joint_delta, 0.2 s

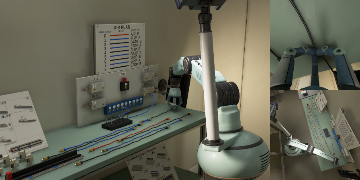R joints 37 63 43 5 68 16, 531 -415 15, -1 1 -100, 57 -82 -1, 2, tips 0 -9 133, 8 5 133, -8 4 132. Torso joints 275. Base. Camera -790 1548 659, 63 -74 -21, -76 -65 1

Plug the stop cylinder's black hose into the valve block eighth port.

R506521471499505494498t500506496i492495494m508496494 B500500500
